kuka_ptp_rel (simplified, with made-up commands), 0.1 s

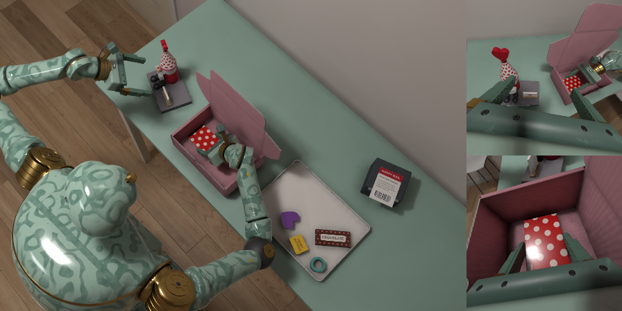R joints 66 19 -63 87 -120 69 -53, 540 57 20, 5 73 -68, 100 -8 -1, 74. L joints 45 87 -20 130 -106 54 -7, 507 290 235, 67 -47 -58, -58 -81 -1, 110. Torso joints 230. Base. Camera 122 -410 1439, 29 25 -93, 67 -75 1

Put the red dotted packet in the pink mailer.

R: PTP_REL {A1 -0.05, A2 -0.04, A3 0.00, A4 -0.26, A5 0.22, A6 0.00, A7 -0.23}
R: GRIP(71.7)
L: PTP_REL {A1 0.04, A2 -0.11, A3 -0.01, A4 -0.06, A5 -0.07, A6 0.11, A7 -0.06}
